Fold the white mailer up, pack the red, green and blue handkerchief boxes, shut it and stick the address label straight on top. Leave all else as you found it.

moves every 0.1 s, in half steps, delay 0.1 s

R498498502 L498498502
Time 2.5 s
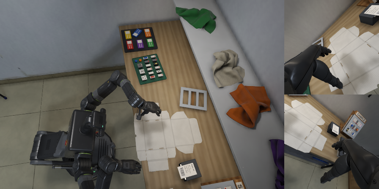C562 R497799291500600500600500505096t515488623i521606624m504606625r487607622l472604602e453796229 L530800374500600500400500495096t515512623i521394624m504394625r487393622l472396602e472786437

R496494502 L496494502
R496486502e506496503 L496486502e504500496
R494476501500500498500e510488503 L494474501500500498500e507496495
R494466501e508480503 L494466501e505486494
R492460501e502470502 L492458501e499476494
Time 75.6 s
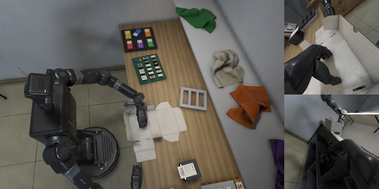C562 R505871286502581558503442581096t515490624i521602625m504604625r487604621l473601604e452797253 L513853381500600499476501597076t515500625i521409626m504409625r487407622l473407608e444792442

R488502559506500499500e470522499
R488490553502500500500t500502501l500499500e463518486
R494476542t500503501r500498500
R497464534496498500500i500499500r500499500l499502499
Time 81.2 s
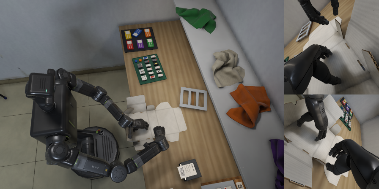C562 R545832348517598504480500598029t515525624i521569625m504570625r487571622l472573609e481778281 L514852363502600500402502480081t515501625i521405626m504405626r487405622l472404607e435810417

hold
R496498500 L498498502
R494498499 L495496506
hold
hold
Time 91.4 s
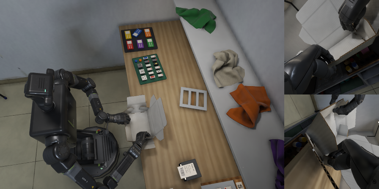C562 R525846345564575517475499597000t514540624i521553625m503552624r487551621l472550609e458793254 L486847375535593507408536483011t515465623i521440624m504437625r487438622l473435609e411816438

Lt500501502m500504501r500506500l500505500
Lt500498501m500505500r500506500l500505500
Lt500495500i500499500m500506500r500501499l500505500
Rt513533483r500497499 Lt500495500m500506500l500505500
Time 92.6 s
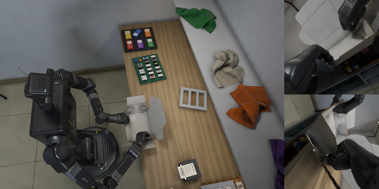C562 R525846345563575517474499597000t514540624i521553625m503552624r487552621l472550609e458793254 L486847375535593507408536483000t516457623i520444623m504444626r488444621l473444609e411815438

hold
hold
R496510496498504502500 L504496502497500512500
R492508495500506502500 L510494503494500523500e526492499
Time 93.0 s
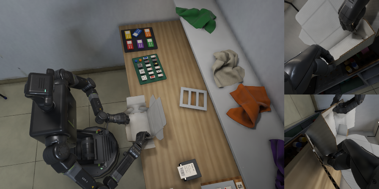C562 R525846345564575517474499597000t514540624i521553625m503552625r487552621l472550609e458793254 L486847375535593507408536483000t516457623i521444623m506444626r487445621l473446609e411815438

L514494503493498531500e535490496
L516494504493498531500e535490494
L514494503495500530500e533490491
L516494504495500530500
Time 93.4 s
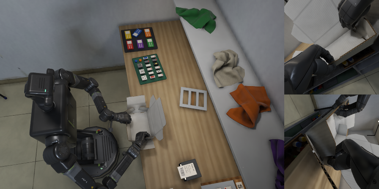C562 R525846345564575516476499597000t514540624i521553625m503552625r487552621l472550609e456794253 L488846375513599503403514482000t516457623i521444623m506444626r487444621l473446609e418813437

R498508498498502502500 L516496504495500528500
L516496504493498527500
R496510498 L518496504493498527500
R496510498500502502500 L518498504493498529500
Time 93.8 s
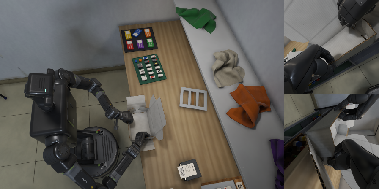C562 R525846345565574516477500597000t514540624i521553625m503552625r487552621l472550609e456794254 L491845376494600499402494482000t516457624i521444623m506444626r487445621l473446609e424811435

R494512497500504500500 L518498504495500528500
R494512499500504498500 L516498504495500526500
R492514499501504494500 L514498503496498520500
R492516497501502488500 L508498501497498514500
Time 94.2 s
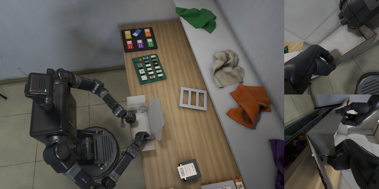C562 R524846345568572515478500598000t514540624i521553625m503552625r487552621l472550609e454795253 L493845376477597496404477482000t516457624i521445623m506444626r487445620l473446609e429809432

R490520497504502482500 L504498500
R490522497504502478500
R490524497504502482500
R494524497501502488500
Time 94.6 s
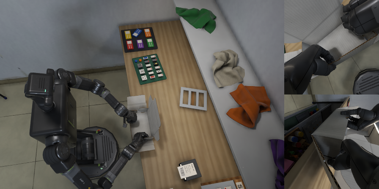C562 R523848345577562516479500598000t515540624i521553625m503552625r487552621l472550609e450798253 L493845376474597496405474482000t516457624i521445623m506444626r487445620l473446609e430809431

R496524498501502492500
R498526498501502494500
R498526498500502496500
R500526496498500498500
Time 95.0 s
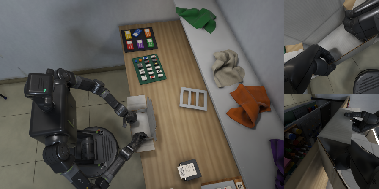C562 R522849345581556517479500598000t515540624i521553625m503552625r487552621l472550609e445802253 L493845376475597496405475482000t516457624i521445623m506444626r487445620l473446609e430809431

R500526496t504533483r502496498 Li500507497m498515492r501503499
hold
hold
Lm504512495
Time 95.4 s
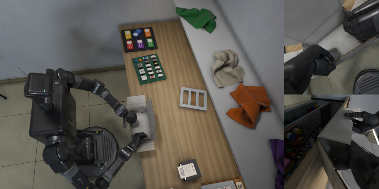C562 R522849345581556517479500598000t513541624i521553625m503552625r488552621l472550609e446802253 L493845376475597495405475483000t515458624i521445623m500445626r488445620l473446609e430809431

hold
Rr500497499 Lt502486494i500503499m502506497r500501500
Lt499500500i500501500m499501500r500501500
Lt499501500i500499500m498499500r500499500l500499500
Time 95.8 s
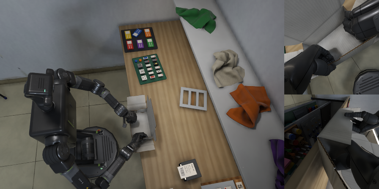C562 R522849345581557517479500598000t513541624i521553625m503552625r488552621l472550609e446802253 L493845376475597496405475482000t515459624i522444623m502444626r488444621l473446609e430809431

Lt499501500i500499500m498499500r500498500l500498500
Lt500501499i500498499m499498499r500497500l500497500
Lt500502499i500497500m499497499r500497500l500496500
Lt500510500i500490501m500490499r500492500l499490500
